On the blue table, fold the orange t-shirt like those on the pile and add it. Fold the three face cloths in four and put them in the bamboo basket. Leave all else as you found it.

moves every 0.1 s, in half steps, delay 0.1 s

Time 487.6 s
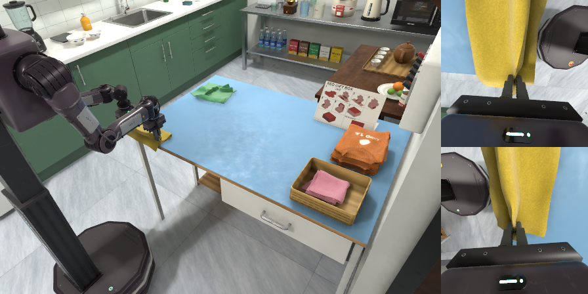C539 R405729548499600499559502581007e376664464 L361731578499600499441498419006e290663527

R504476505488500509500 L503476507488500509500
R506474509486498510500 L509470512485500512500
R507472511485500509500 L513466517485500512500
R509472512485500509500 L513468517486500510500
R509474512486500510500 L510472514486500510500
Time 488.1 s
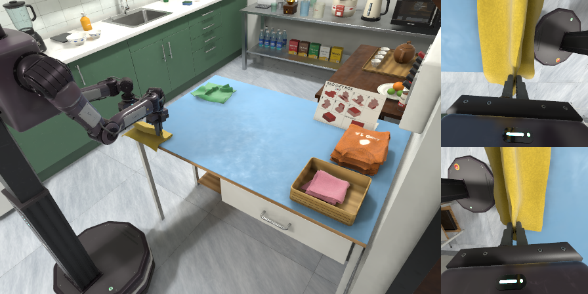C539 R407722551490598486558517579007e377659476 L364723582489598486442482420006e302658532

R506480509490500508500 L506478509490500508500
R502486504493500503500 L502486504495500504500
R500492500497500501500 L500492500
hold
hold
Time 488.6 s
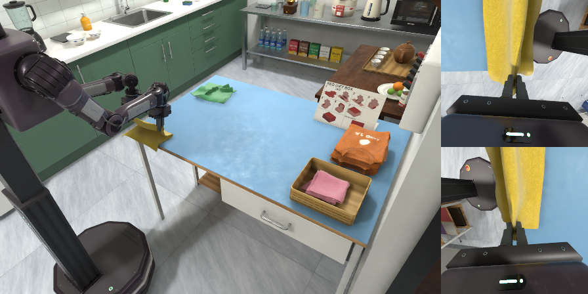C539 R408719553486597481557524578007e379656481 L365720583485597481443476421006e306655535

hold
hold
R499498497500500500511 L498498499500500500512
hold
hold
hold
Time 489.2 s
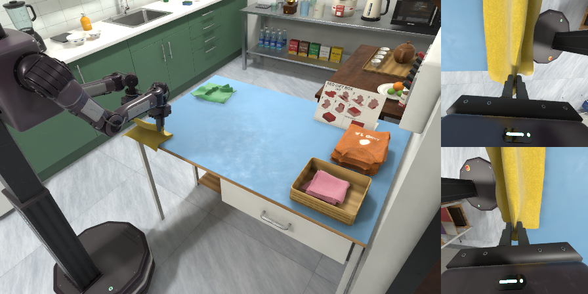C539 R408719553486597481557524578018e379656481 L365720584485597481443476421008e306655535

hold
hold
R498498499500500500514 L498500499500500500514
hold
hold
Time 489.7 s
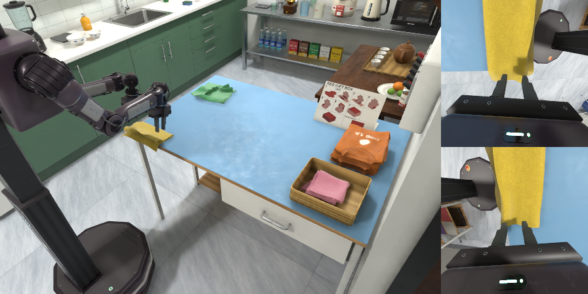C539 R408719553486597481557524578032e379656481 L365720584485597481443476421032e307655535

hold
R499498497500500500530 L498496496500500500530
hold
L499498497
hold
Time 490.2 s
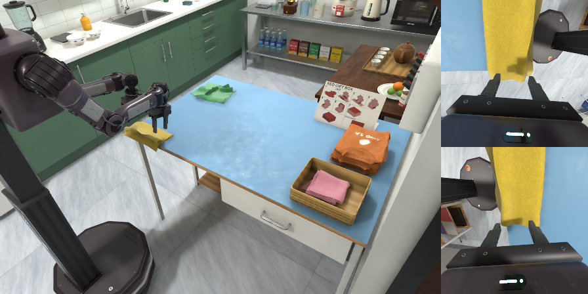C539 R408719553486597481557524578062e379656481 L365720583485597481443476421062e307655535

hold
hold
R496496495507500497500 L493496496503500495500
R492494490512500496500 L488492493507500488500
R486490484519500493497 L481490488512500484497
R483488482524500491500 L481488486517500480500
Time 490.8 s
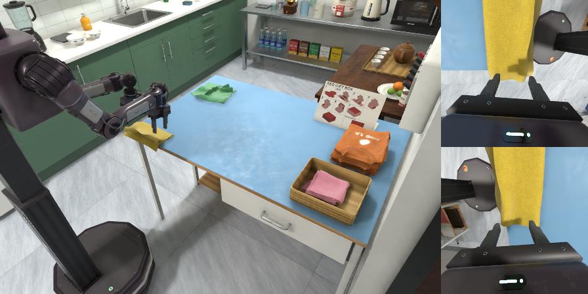C539 R407719552487598485558520579062e377658478 L364719583489598483442480421062e304658532

R482490480527500491500 L479488485518500478500
R484490481528500489500 L477488484519500477500
R483492482529500487500 L479490485519500474500
R484494481531500488497 L480492483519500474497
R484496481530498490500 L480496483520500475500
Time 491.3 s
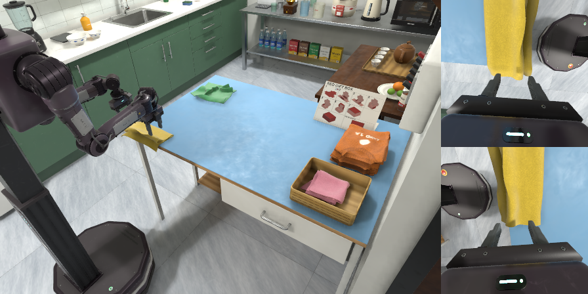C539 R403716547498599510558493581059e368665460 L359716579511599501441507420059e289665517

R484496481530498490500e488504420 L483498482520502475500e423506464
R484500481530498490500e493500416 L483500482519504477500
R482502480530496490500 L482500480520504475500
R483502478531494488500 L483502478519504474500
R483504478531494488500 L484506476519506474500
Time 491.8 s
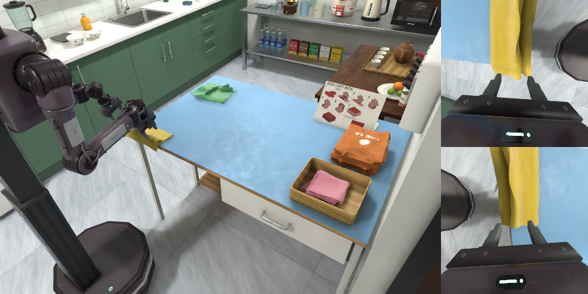C539 R398716541508591541554462575056e367665431 L353716574537591520445538426056e261665508

R485506479530494490500 L486506477519506474500
R485508479530494490500 L486506477519506474500
R487508480530494490500 L487508480520506475500
R488508481531494488500e492476448 L487508483520504475500
R491508485531496488500 L491508485520504475500
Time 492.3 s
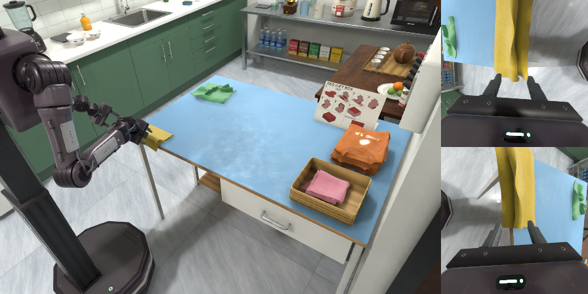C539 R394718536513575565544437564056e370658412 L350718568558575532453563438056e242658503

R491510488531496488500 L491510488522504476500
R494512491528498485500 L494514491523502479500
R494516491526502481500 L495516492526498481500
R494520494526504481500 L495518492528496482500
R494522494526504481500 L494522491528496482500
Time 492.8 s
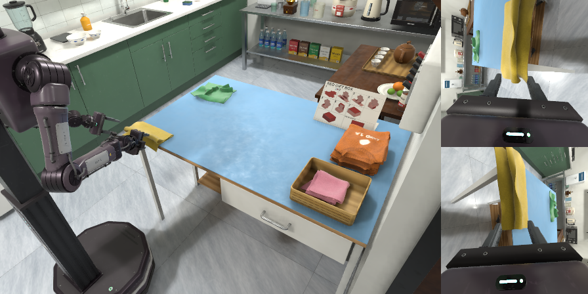C539 R392722533521553582533417545056e366656407 L348722566572553546468583455056e239655497

R494522494524504480500 L496524495528496482500
R496524495524504480500 L498526496527496484500
R498526496526504481500 L498526496527496484500
R500526496526504481500 L498526496528496482500
R503526499524506480500 L499524502528496482500
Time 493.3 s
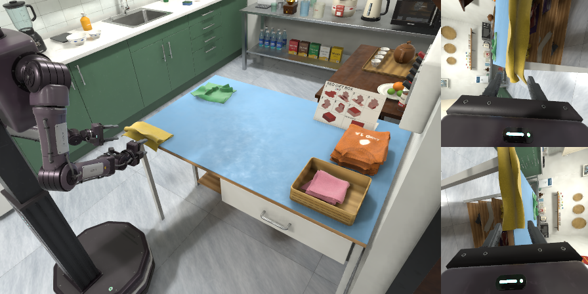C539 R392729532532527591517404522056e361659414 L347729565576527559484596477056e246659496

R506524501524506480500 L499522506525494482500
R508520503522506483500 L499520509521492485500
R511516502517506487500 L498516511516494489500
R511510502512506491500 L499510509512496491500
R507506500509504494500 L499508506509496494500
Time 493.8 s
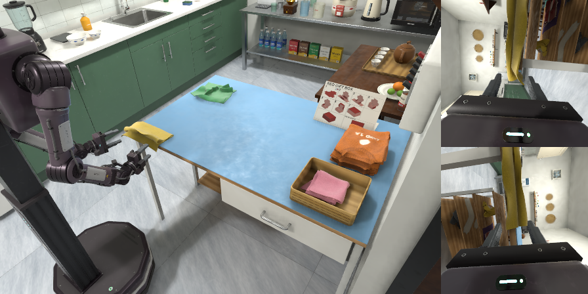C539 R394735533540503592502400502056e359664428 L347735567575504566498600497056e259664499

L499504502
L500500500503500499500
R498500499
hold
hold
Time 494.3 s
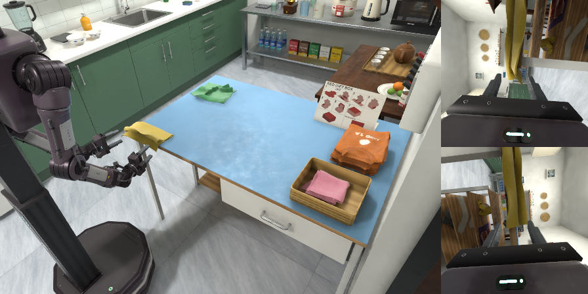C539 R395736533541500591500400500056e359664430 L347736568575500567500600501056e262664500

R506504513500500500489 L501502506497500501489
R512508526 L505504510497498501500
R516506531498500499500 L515504518
R514504530 L522502521
R510500525 L522500518
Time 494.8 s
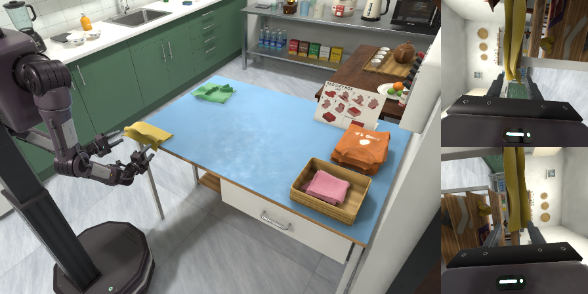C539 R397737538541500591500400500045e361666437 L349737571574501567500600499045e265665502

R507498519 L516500512
R504498512 L509498508
R503498507500500500482 L505498503500500500482
R501496503 L502498501
R500494500500500500469 L500496500500500500460
